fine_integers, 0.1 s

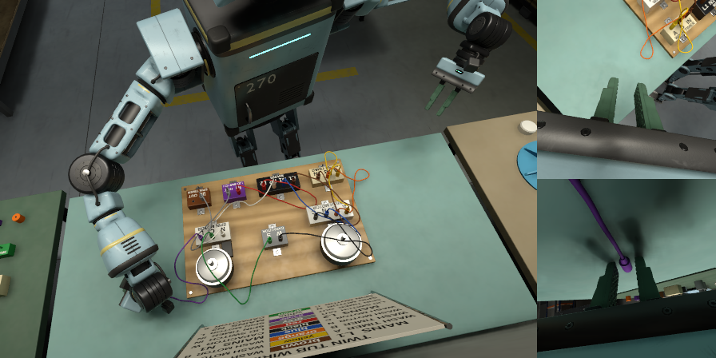R 358 -625 4, -47 -47 -74, 70 -71 0, 23. L 377 344 231, 21 -53 -82, -93 -36 -1, 23. Base. Camera 701 -304 916, -44 18 -88, 46 89 -5
35768,-62459,358,25022,10280,-9575,2335,37723,34375,23067,22363,-15472,7050,2270,0,0,0

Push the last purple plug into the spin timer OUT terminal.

35843,-62411,-262,25020,10466,-9586,37,37791,34292,23005,22364,-15467,7027,2270,-1,16,3
